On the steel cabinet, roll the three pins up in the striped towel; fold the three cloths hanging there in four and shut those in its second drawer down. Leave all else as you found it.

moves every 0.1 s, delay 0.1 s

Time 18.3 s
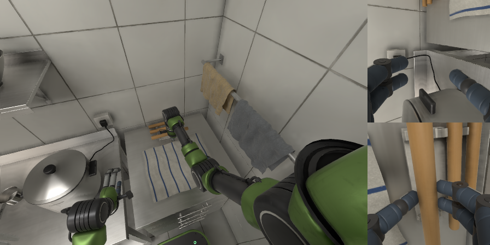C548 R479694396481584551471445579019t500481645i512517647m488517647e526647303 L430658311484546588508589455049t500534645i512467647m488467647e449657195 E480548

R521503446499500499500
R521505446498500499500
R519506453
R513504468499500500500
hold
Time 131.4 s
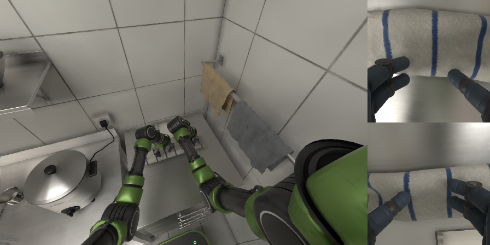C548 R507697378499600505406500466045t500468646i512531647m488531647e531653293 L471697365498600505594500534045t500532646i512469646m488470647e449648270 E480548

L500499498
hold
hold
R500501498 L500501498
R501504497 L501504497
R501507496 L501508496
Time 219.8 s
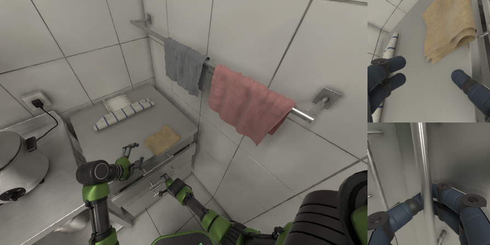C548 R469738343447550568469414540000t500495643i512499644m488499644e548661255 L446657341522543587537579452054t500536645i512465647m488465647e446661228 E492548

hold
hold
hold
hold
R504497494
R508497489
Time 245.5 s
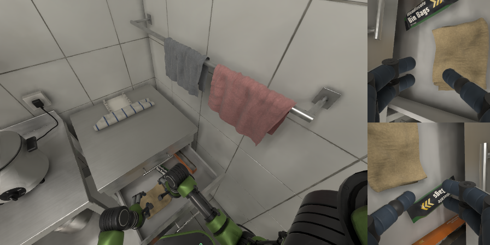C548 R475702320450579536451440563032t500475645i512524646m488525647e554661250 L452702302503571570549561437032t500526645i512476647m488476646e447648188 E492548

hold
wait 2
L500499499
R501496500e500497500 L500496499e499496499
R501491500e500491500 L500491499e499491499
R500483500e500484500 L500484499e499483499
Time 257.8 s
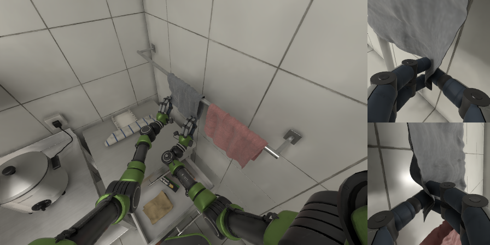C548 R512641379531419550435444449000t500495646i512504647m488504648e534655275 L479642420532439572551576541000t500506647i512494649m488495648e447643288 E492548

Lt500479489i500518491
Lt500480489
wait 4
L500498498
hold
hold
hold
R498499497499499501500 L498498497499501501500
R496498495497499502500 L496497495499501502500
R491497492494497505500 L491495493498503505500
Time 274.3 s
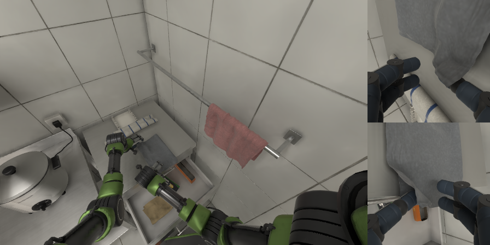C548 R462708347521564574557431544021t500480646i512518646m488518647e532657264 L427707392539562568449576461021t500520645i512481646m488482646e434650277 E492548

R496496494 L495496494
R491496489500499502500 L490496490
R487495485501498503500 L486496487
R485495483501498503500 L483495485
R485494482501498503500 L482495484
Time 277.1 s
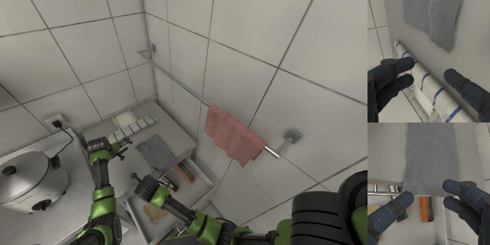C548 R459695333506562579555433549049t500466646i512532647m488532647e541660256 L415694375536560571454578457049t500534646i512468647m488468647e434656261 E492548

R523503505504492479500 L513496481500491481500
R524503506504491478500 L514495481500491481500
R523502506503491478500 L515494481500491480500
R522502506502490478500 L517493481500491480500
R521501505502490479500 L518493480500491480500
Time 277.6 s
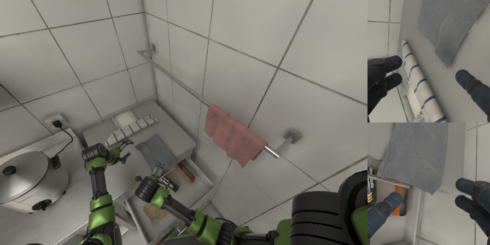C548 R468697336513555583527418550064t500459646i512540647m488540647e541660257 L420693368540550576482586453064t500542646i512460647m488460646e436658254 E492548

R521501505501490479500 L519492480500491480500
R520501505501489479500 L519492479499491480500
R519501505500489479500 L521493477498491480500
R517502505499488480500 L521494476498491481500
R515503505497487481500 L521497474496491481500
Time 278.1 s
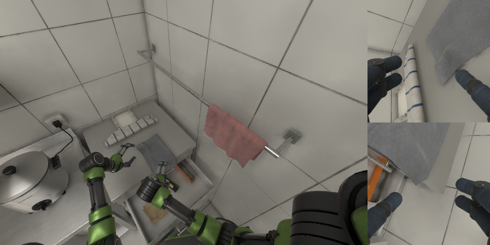C548 R476697338515549586494414550064t500459646i512540647m488540647e542660257 L428690360542540581513586451064t500542646i512460647m488460646e440660244 E492548

R513504505496485482500 L521501471495490482500
R509505505495484484500 L520506468493490484500
R507507505494483487500 L520512465492489487500
R507513506493481491500 L521520463491489491500
R509520507493480496500 L525526463492489496500
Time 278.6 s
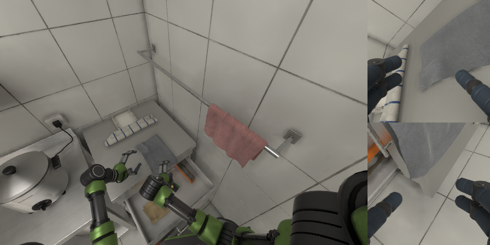C548 R480700341506553585462423551064t500459646i512540647m488540647e543660257 L436692347538538584540575448064t500542646i512460647m488460646e446661231 E492548

R514526508494480503500 L529529465494489501500
R519529508495481509500 L532529468498490506500
R523527508497483514500 L533524472502492510500
R524522507500485517500 L532519476506495512500
R523514506503487519500 L530511480509497514500
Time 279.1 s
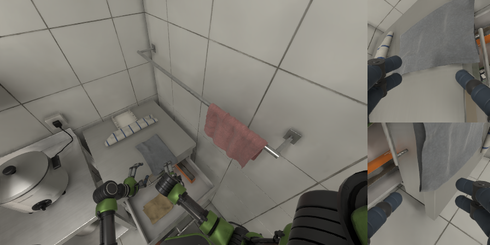C548 R486711345479557579458421545064t500459646i512540647m488540647e554661250 L448703335524543587541577451064t500542646i512460647m488460646e451658212 E492548

R522506506505489520500 L529505484511498514500
R517497510507489520500 L528499491513498514500
R512491515508489519500 L529497498514498513500
R508493518509488516500 L529505502512496512500
R507499518508489513500 L529516504509495510500
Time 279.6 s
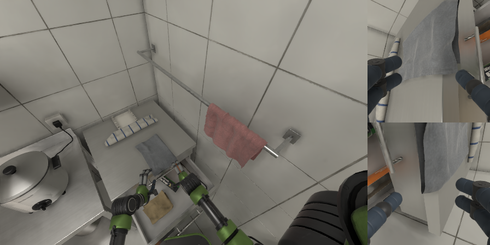C548 R491711349455543578473410534064t500459646i512540647m488540647e560660241 L458704332514533593528589465064t500542646i512460647m488460646e443655202 E492548

R506509514505490509500 L528527506506494507500
R505516510503491506500 L527533508503494506500
R503519506500492504500 L524531510502495504500
R501518502499494502500 L520524510501496503500
R500512501 L514514507501497501500
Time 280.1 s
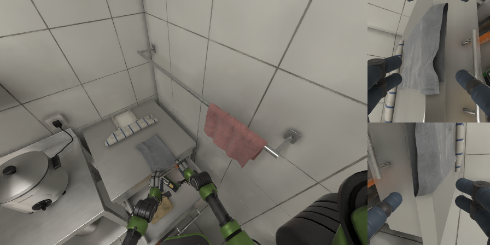C548 R493716354439533572479406526064t500459646i512540647m488540647e557660242 L468716336503527596521594473064t500542646i512460647m488460646e435657210 E492548

R500506499499498501500
hold
hold
hold
hold
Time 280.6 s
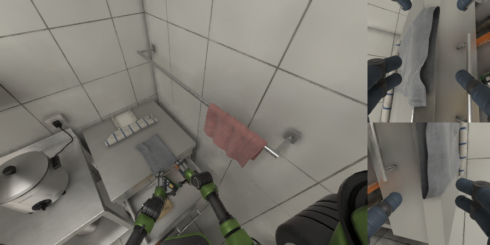C548 R492718354438534571480406527064t500459646i512540647m488540647e557661242 L470718337501527596521594474064t500542646i512460647m488460646e435658212 E492548

L500500500
hold
R500500500
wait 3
R497500502502500501500 L498500501501500502500
R495501505504500502500 L495500504503500503500
R491502510507500505500 L491502509506500505500
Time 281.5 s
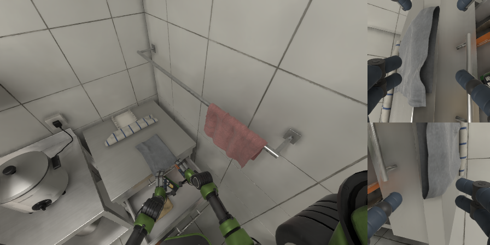C548 R492718354438532571481405525064t500459646i512540647m488540647e557661243 L470718337501526597520595475064t500542646i512460647m488460646e436658213 E492548

R488503514509500507500 L487503514509500507500
R486503516509500507500 L485503516510500507500
R486502517508500506500 L485502516509500507500
R487501516506500504500 L486501515
R488499514 L488499514
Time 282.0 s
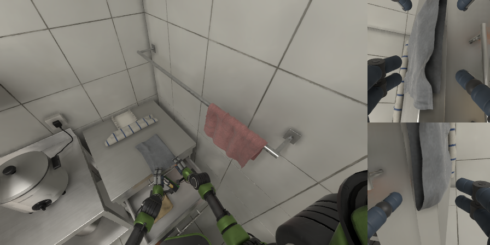C548 R486719361435519574489402515064t500459646i512540647m488540647e554661249 L464719344499515599511598485064t500542646i512460647m488460646e438659216 E492548

R491499511 L490499511
R494498508 L493499508
R497499504 L496499504
hold
hold
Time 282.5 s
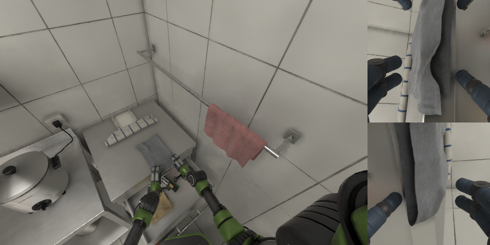C548 R484719364435517574489401514064t500459646i512540647m488540647e553661252 L462719347499514599511598486064t500542646i512460647m488460646e440659217 E492548

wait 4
L499500499
hold
hold
hold
R500498499 L501498499
R500497498t500504500i500497500m500497500 L501497499t500496500i500503500m500503500
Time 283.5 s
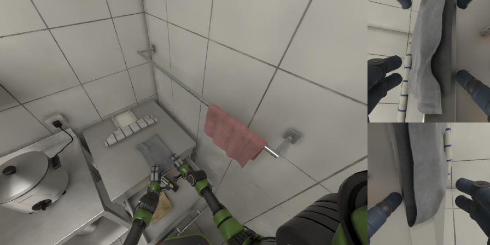C548 R484719364435517574489402514064t500459646i512540647m488540647e553661252 L461719347499514599511598486065t500542646i512460647m488460646e440659217 E492548

R501496498t500503500 L501496499t500494500i500505500m500505500
R501495498t500503500 L501495499
R501495499t500507499i500495499m500494499 L501495499t500493499i500505500m500505500
R500495499t500508499i500494499m500494499 L501494499t500492499i500506500m500506500
R500495499t500509499i500493499m500493499 L500495499t500491498i500507499m500507499
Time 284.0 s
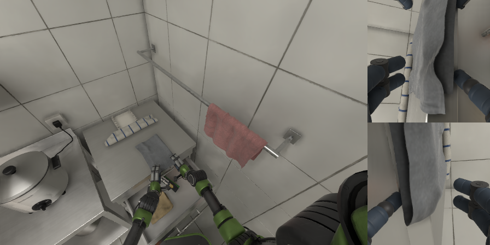C548 R484718364435517574489402514055t500463645i512536646m488535646e553661251 L461718347499514599511598486055t500537645i512465647m488465646e440659217 E492548

R500494499t500510498i500493499m500494499 L501493499
R500493499t500512498i500494499m500494499 L501493499t500489498i500504499m500504499
R501492498i500496500 L501492498
R500494499t500509499i500495500m500494500 L501492498t500485498i500503500m500503500
R500495499t500508499i500494500m500494500 L501492498501500500500m500503500
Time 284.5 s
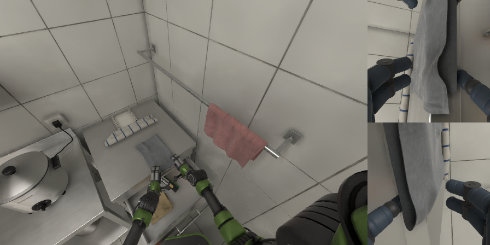C548 R484716363435518574489402514037t500473644i512528645m488527645e554661250 L462716346499514599510598486052t500541645i512472646m488472645e440659216 E492548

Rt500508499i500493499m500493499 Lt500481497i500503499
R500497499t500509498i500493499m500493499 Li500503499m500503499
Rt500509498i500493499m500493499 Lt500478496i500503499
Rt500496503i500502502m500503502 Lt500481497i500501500m500501500
Rt500496503i500502502m500502502 Lt500478496i500501500m500501500
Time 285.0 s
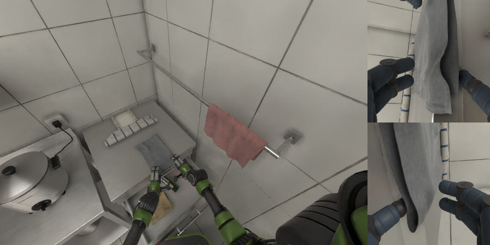C548 R484715363435518574489402514018t500483642i512518644m488517644e554661249 L462716346499514599510598486049t500542646i512476645m488476645e439659215 E492548

R500499499t500492504i500504502m500505502 Lt500477496i500501500m500502500
Rt500492503 Li500502500
L499499499t500481496i500507499m500507499
Rt500495501i500501500 Lt500488498i500509499m500509499
Lt500490498i500509498m500509498
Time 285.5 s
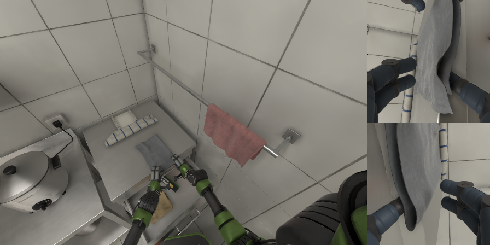C548 R484715364435517574489402514030t500475646i512522647m488522647e553661251 L462714347499514599511599487019t500518642i512481644m488481644e439659216 E492548

Rt500497501 Lt500492499i500507499m500507499
Rt500502500i500498500m500498500 Lt500507505i500495503m500496503
Rt500505499i500497499m500497499 L499500500t500506504i500495503m500496503
R500500500t500511497i500492498m500493498 L499500500t500510505i500494503m500494503
Rt500516494i500489496m500489496 Lt500510504i500497501
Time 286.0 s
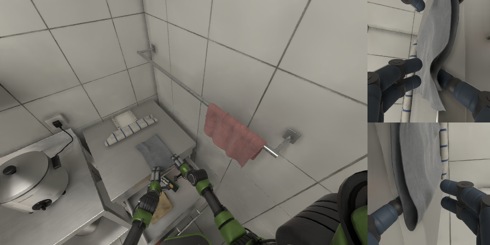C548 R484715364435517574489402514027t500476646i512521646m488521646e553661251 L462714346499513599511599487017t500516643i512482646m488482646e439659216 E492548

R500500500t500511496i500492498m500492498 Lt500505502i500499500m500499500
R500500499t500510497i500492498m500492498 Lt500499500i500503499m500503499
Rt500503500i500497500m500497500 Lt500494498i500506498m500506498
R500501498t500506499i500494499m500494499 L499502500t500490496i500509497m500509497
Rt500505499i500494499m500494499 L499502500t500490497i500508498m500508498
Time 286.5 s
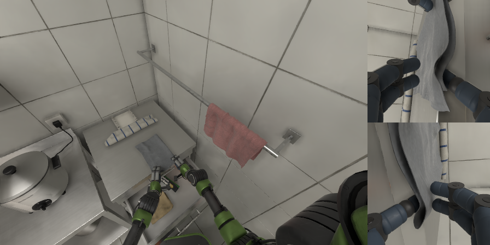C548 R484715363435517574489401514001t500491641i512510643m488510643e553661250 L462714346500514599511598486016t500517644i512484645m488484645e439659215 E492548

R500502498t500506498i500494499m500494499 L499502499t500489496i500507498m500507498
R501502498t500505498i500495499m500495499 L499503499t500494498i500504499
R501503498t500506498i500495498m500494498 L500505497t500494498i500505499m500505499
R502503498 L501505497t500494499i500505499m500506499
Ri500495498m500494498 Li500505499
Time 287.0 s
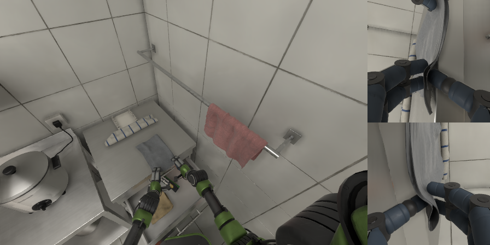C548 R485716363435517574489402514000t500494641i512507644m488507644e554661250 L462715346499514599511599487000t500507641i512491644m488492644e439659216 E492548

Rt500506498i500494498 Lt500493498i500506498m500506498
Lt500497499i500504499m500503499
Lt500501501i500501500m500501500
Rt500507497i500493498m500493498
Lt500500501i500503500m500502500
Lt500498500i500504499m500504499
Rt500508497i500493497m500493497 Lt500497499i500504499
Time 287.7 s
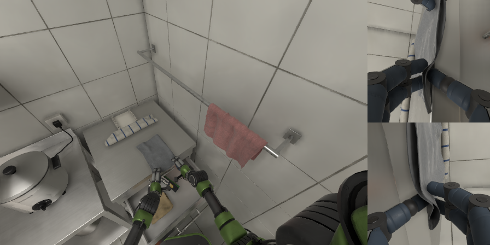C548 R485716363435517574489401514000t500494642i512506645m488506645e554661250 L462716345499514599510599486000t500507643i512491645m488492645e439659216 E492548

R500500499m500492497 Lt500496498i500505498m500505498
R500498499 L500498499
R500494498499500499500t500509496i500492497 L501494499499500499500
R501488498497500498500 L502488498498500498500
R502480497495500497500 L503480497496500497500t500499500i500502500m500502500
R503473496494500496500 L504473496494500495500
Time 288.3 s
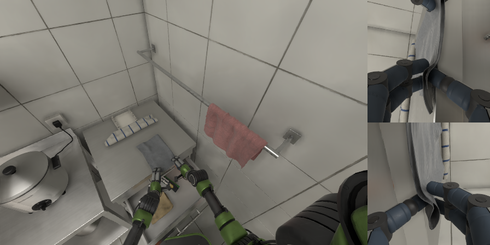C548 R485714362436520574488402516000t500494642i512506645m488506645e554661249 L463713345499516599512598484000t500507643i512492645m488493645e439659214 E492548

R503468495494500495500 L504468496493500495500
R503466495493500494500 L504466496493500494500t500498499i500503499
R503464496492500494500 L504464496492500494500t500497499
R503462496492500493500 L504463496492500493500
R503461496491500493500 L504461495491500493500
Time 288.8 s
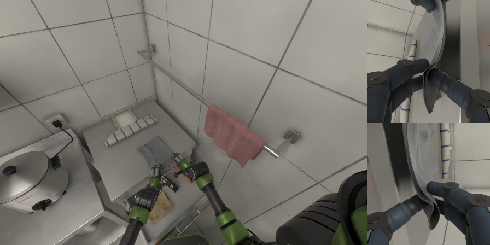C548 R486699361438534571479406527000t500494642i512506645m488506645e555661248 L464699344501527596521594473000t500507643i512492645m488493646e438658212 E492548

R503460495491500493500 L504460495491500493500m500503499
R503460495491500493500 L504460495491500493500
R503460496491500493500 L503461496492500493500
R503462496492500494500 L503463496492500493500
R503465496492500494500 L502465496492500494500
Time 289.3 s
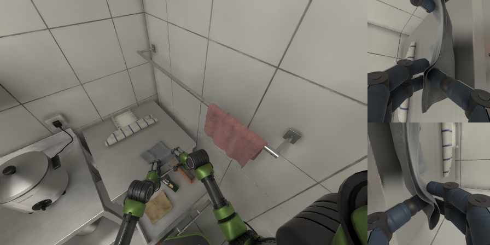C548 R488684359442548566470412538000t500494642i512506645m488506645e552661253 L466684342504539592530587462000t500507643i512492645m488493646e440658213 E492548

R502468496493500494500 L503468497493500494500
R502471497493500495500 L502472497494500495500
R502474497494500496500 L502476497495500496500
R501480498495500496500 L501482497495501496500
R501491498496500496500 L501492498495501497500
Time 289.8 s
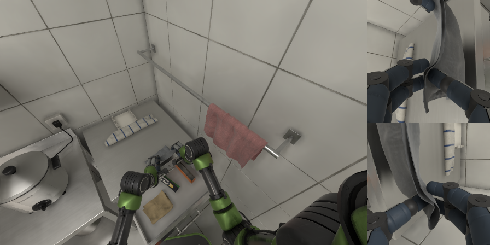C548 R489675358445557561465418545000t500494642i512506645m488506645e549660260 L467675341507545589535582455000t500507643i512492645m488493646e441659218 E492548

R500502499496500496500 L500503499495500496500
R499514500494500496500 L499514501495500496500
R499522501493500495500 L499521501494500495500
R498526502493500495500 L499525501493500494500
R498528502493500494500 L498527501492500494500
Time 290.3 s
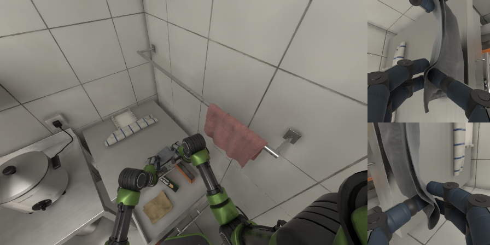C548 R488680358449565557460424551000t500494642i512506645m488506645e547660264 L466680342510552585540576449000t500507643i512492645m488493646e443660220 E492548

R498528501492500494500 L499528501492500494500
R499526501493500494500 L499526501493500495500
R499520501494500496500 L499521501494500496500
R499515500496500497500 L499514500496500497500
L499508499
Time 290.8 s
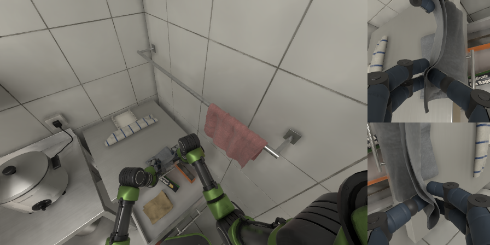C548 R488690359454573550455432558000t500494642i512506645m488507645e545659267 L466690342514559580545568442000t500507643i512492645m488493646e444660223 E492548

L500503499499500499500
hold
hold
R499501501499500499500 L499501501499500499500
R497503504 L497503503498500498500
R493506508497500498500 L494506507496500497500
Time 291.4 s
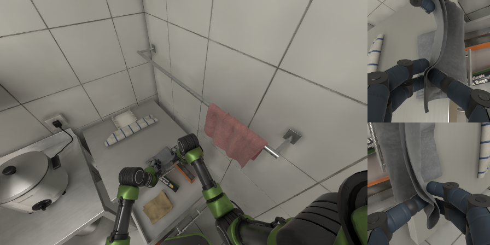C548 R487691360455574549454433559000t500494642i512506645m488507645e544659269 L465691343515560579546566441000t500507643i512492645m488493646e444660224 E492548

R490509512496500497500 L491508511494500496500
R488511515495500496500 L489510514493500494500
R487512517494500496500 L488512516492500494500
R487512518494500495500 L487512516491500493500
R487512517494500495500 L487512515491500493500
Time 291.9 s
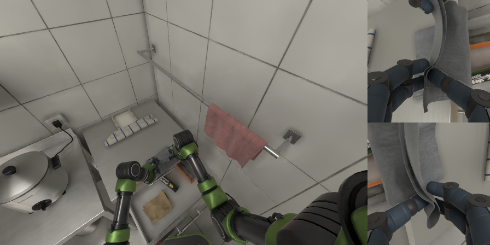C548 R483695365458579545452439563000t500494642i512506645m488507645e538655277 L462695347519565574550558436000t500507643i512492645m488493646e444661233 E492548

R487513516494500495500 L488513514491500494500
R488513514494500495500 L489514513492500494500
R489513513494500495500 L490514512493500494500
R490514512493500495500 L491514511493500495500
R490514512493500495500 L491514510493500495500
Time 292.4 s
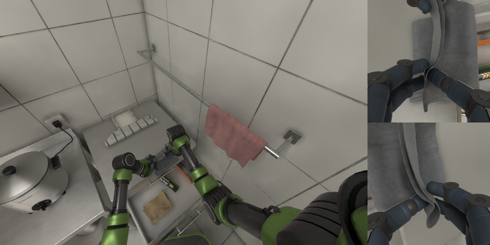C548 R478701371464585538448448568000t500494642i512506645m488507645e532650288 L457701353525571566555546430000t500507643i512492645m488493646e443660243 E492548

R491514512493500495500 L492513510493500495500
R491513511493500494500 L492513510493499495500
R492512510493500495500 L492513509493499495500
R494510508495500496500 L494510507494500496500
R496507506496500497500 L495507505496500497500
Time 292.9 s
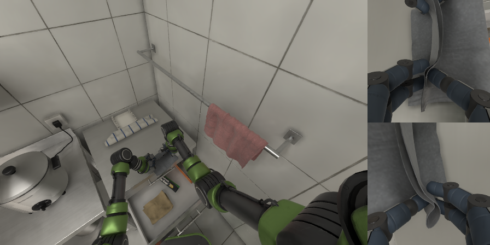C548 R474707376471591528444460572000t500494642i512506645m488507645e525642298 L454707357531575558558534426000t500507643i512492645m488493646e441659252 E492548

hold
hold
Rm500491496 L501500499
R500499499
hold
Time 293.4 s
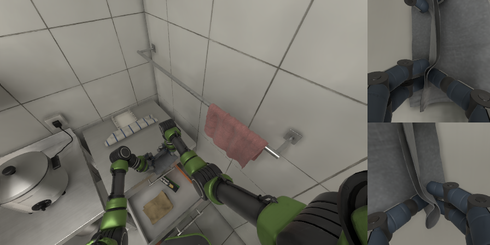C548 R474708377473592526443462573000t500494642i512506645m488507645e523639301 L453708358532576557559531425000t500507643i512492645m488493646e441659254 E492548

hold
Rm500492496 L500499500
R500499500t500504498i500497498m500496498 Lt500501500i500499500m500499500
Rt500494501i500505500m500505500 L500499500t500507502i500494501m500493501
R500498500501500500500t500488503i500511501m500511501 L500499500t500511502i500490501m500490501
Rt500486504i500512502m500512502 Lt500510502m500490501
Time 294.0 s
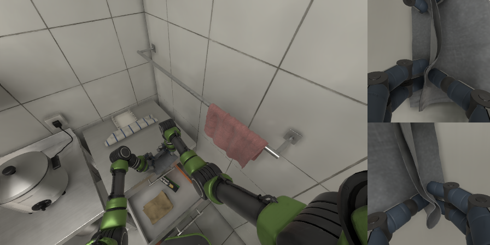C548 R473708377473592526443462573000t500492642i512508645m488508645e523639301 L453708358532576557558531425004t500511644i512489646m488490646e441659254 E492548

R500498500501500501500t500491503i500509502m500508502 L500499500
R500498500t500496501i500504501 L500499500
R500498501501500501500 L499499501
R498498502502500501500 L498499503t500501500
R496498505502500502500 L496499505
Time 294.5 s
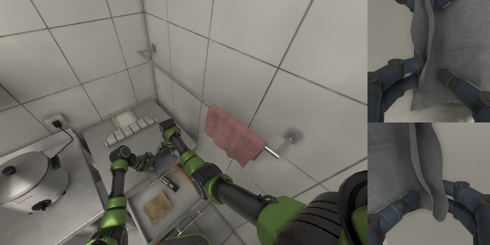C548 R473708377472592527444461573020t500481646i512518647m488518647e523639301 L453708358532576557558531425019t500518646i512482647m488482647e441658255 E492548

R493498509503500503500 L493499509501500500500
R491498512504500504500 L490499513501500501500
R490499513505500504500 L488499515502500501500
R489498514506500504500 L487499516
R489497514506500504500 L488498515502500502500
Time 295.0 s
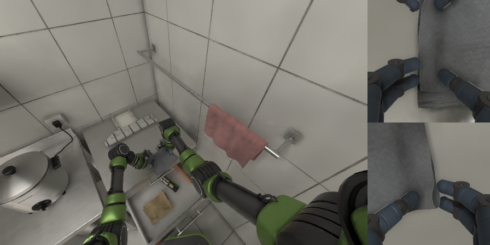C548 R470708382468589532445455571020t500480646i512518647m488518647e522637303 L449708363532575558558533425020t500519646i512482647m488482647e439657260 E492548

R490495513506500504500 L488495514503500502500
R494489508506500505500 L491489508505500504500
R498482503507500505500 L493481501508500507500
R502475498507500506500 L495473495511500509500
R504471495507500506500 L497469491513500510500
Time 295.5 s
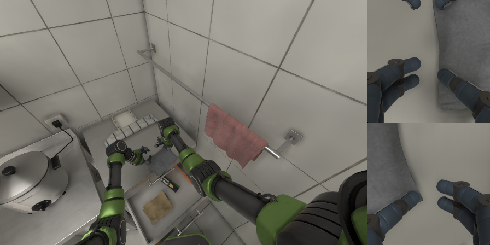C548 R467704386463584539448446567020t500480646i512518647m488518647e523639300 L445705367528573562556540428020t500519646i512482647m488482647e439657259 E492548

R505473494506500505500 L498471490512500509500
R504478495505500504500 L499476491510500508500
R503486496 L500484495
R502493498502500501500
L500497499502500501500
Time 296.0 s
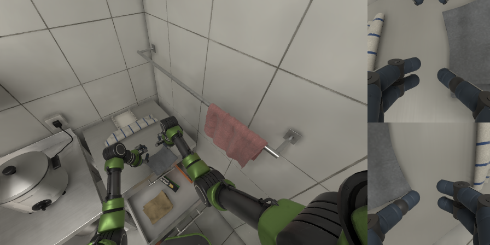C548 R467695385458579545452439563020t500480646i512518647m488518647e526644296 L443695365520567572551555434020t500519646i512482647m488482647e441659252 E492548

hold
hold
hold
hold
hold
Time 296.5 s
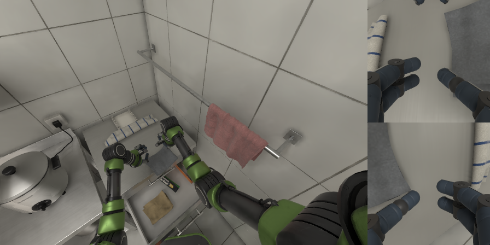C548 R468695385458579545452438562020t500480646i512518647m488518647e527644296 L443695364520566573551557435020t500519646i512482647m488482647e441659251 E492548

R504500495501500501500t500492500i500508500m500508500 L505499496501500501500t500508500i500492500m500492500
R508500490503500503500t500484500i500517500m500517500 L510500491503499503500t500517500i500483500m500483500
R517501481505499505500t500479500i500521500m500521500 L518500482506499506500t500521500i500479500m500479500
R524501473507499507500 L525500474509499508500
R531502466509499508500 L533501467512499510500
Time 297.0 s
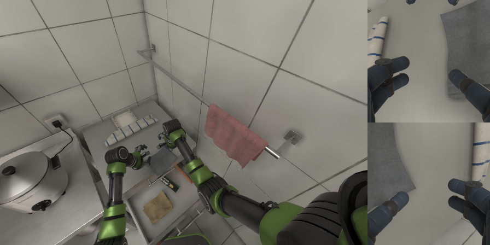C548 R473695379454574549455433558060t500460646i512538647m488538647e532649288 L449695359515562577547564439060t500540646i512462647m488462647e443660243 E492548

R534503462510499509500 L537502463513499512500i500496500
R534506461510498510500 L537505463514499512500
R532509462510498510500m500501500 L535508464513498512500
R529514466510498509500 L532514468513498511500
R525519469509498509500 L529519471512498510500
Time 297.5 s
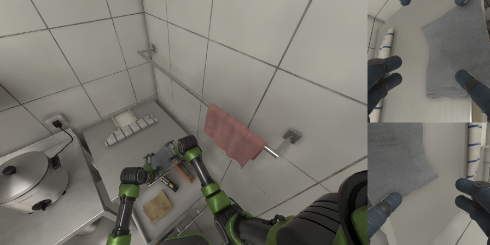C548 R484698367444561556462421548064t500458646i512540647m488540647e546659266 L461698347504551586538579452064t500541646i512460647m488460647e443660222 E492548

R521523473508498508500 L525524475511499509500
R518526477507498507500 L521527478510499509500
R514528483507499506500 L516530483509499508500
R509529489506499505500 L511532488508499507500
R503528496504500504500 L505530495506500505500
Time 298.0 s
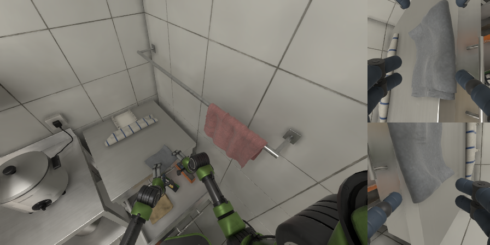C548 R491709358437549561470413539064t500458646i512540647m488540647e553661252 L469710340496537593528589465064t500541646i512460647m488460647e437658214 E492548

R498525502503500503500 L500526501505500504500
R493518509 L494520508
R489512514 L490514512
R487506516 L488508515501500501500
R487503516 L488504515
